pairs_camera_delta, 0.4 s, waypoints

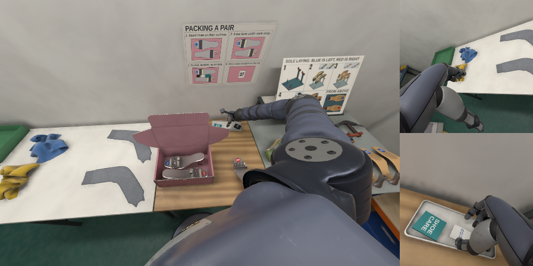R 200 -74 953, -17 57 80, 19 -78 60, 27, tips 15 18 124, 15 76 126, 7 43 74, -10 40 66, -22 39 59. L -562 195 207, 0 60 80, 56 66 -50, 96, tips 15 12 123, 21 -106 124, 4 -106 125, -13 -107 122, -28 -104 102. Base. Head -34 53. Camera 764, 0 -60 -80

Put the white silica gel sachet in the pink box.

R: position x=+1 y=+5 z=+6 rotation rx=+0.7 ry=+0.2 rz=+0.0 grip=+1 thumb thumb_x=+0 thumb_y=+1 thumb_z=+0 index index_x=+0 index_y=-2 index_z=+0 middle middle_x=+0 middle_y=+0 middle_z=+0 ring ring_x=+0 ring_y=+0 ring_z=+0 little little_x=+1 little_y=+0 little_z=+0 | L: position x=+0 y=+0 z=-1 | base forward=+0 left=+0 turn_left=+0.0 | head pan=+0.2 tilt=+0.0
